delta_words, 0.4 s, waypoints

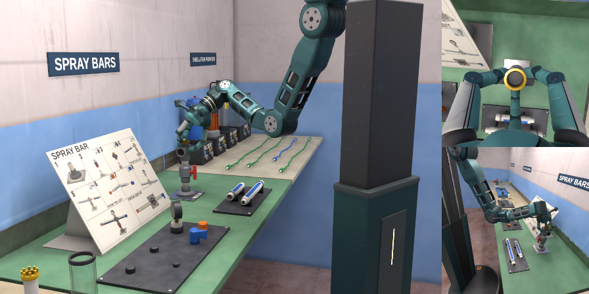R -132 311 1589, -45 89 10, 65 25 72, 31, tips 0 -23 152, 20 11 151, -22 13 153. Base. Camera 504, 0 20 98, 100 1 0

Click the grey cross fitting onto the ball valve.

R down 4 close 15t499524487i470488482m536478474
